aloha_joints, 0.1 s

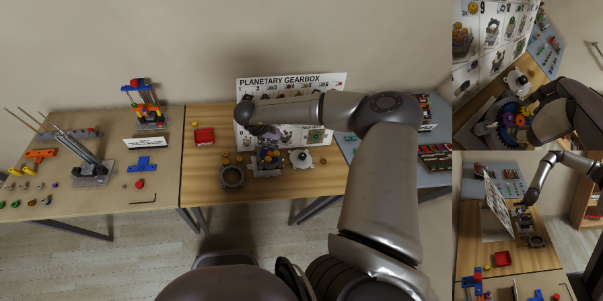R joints 109 31 51 97 85 92 -29, 495 -183 131, 0 0 -100, 1 -100 0, 20, tips 13 17 104, 13 62 105, 5 36 63, -8 34 56. Torso joints 808. Base. Camera 122 -6 669, 55 -4 -83, -7 -100 0
[1.901, 0.541, 0.892, 1.688, 1.475, 1.609, -0.514, 0.25, 0.013, 0.017, 0.104, 0.013, 0.062, 0.105, 0.005, 0.036, 0.063, -0.008, 0.034, 0.056, 0.808, 0.000, 0.000, 0.000]

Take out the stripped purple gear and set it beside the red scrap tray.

[1.852, 0.524, 0.874, 1.666, 1.450, 1.570, -0.490, 0.25, 0.013, 0.016, 0.104, 0.013, 0.062, 0.105, 0.005, 0.036, 0.063, -0.008, 0.034, 0.056, 0.808, 0.000, 0.000, 0.000]
